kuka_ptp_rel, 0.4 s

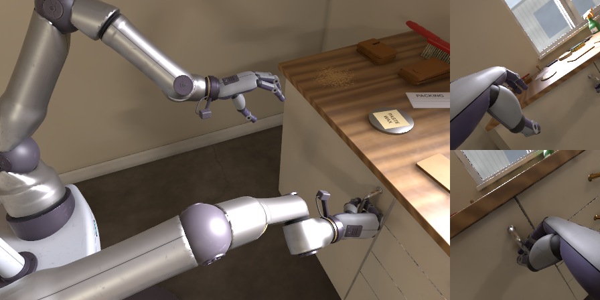R joints -4 79 57 11 -26 45, 835 -109 757, 63 66 -42, 72 -69 0, 4, tips 17 40 137, 23 58 139, 5 62 138, -13 62 134. L joints -13 35 108 20 -37 -31, 667 155 955, 59 -9 -80, -80 7 -60, 80, tips 17 -3 137, 27 -100 138, 6 -100 138, -16 -100 134. Camera 371 -476 1479, 18 69 -70, 94 -33 -8

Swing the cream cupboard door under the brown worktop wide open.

R: PTP_REL {A1 -0.47, A2 -1.29, A3 3.72, A4 1.65, A5 -2.88, A6 -0.74}
R: GRIP(0.0)
R: SET_thumb({thumb_x -0.1, thumb_y 5.3, thumb_z -0.9})
R: SET_index({index_x 0.5, index_y -3.5, index_z -1.2})
R: SET_middle({middle_x 0.0, middle_y -2.4, middle_z -1.0})
L: PTP_REL {A1 0.21, A2 0.44, A3 -0.83, A4 -0.83, A5 1.06, A6 -0.67}
L: GRIP(80.4)
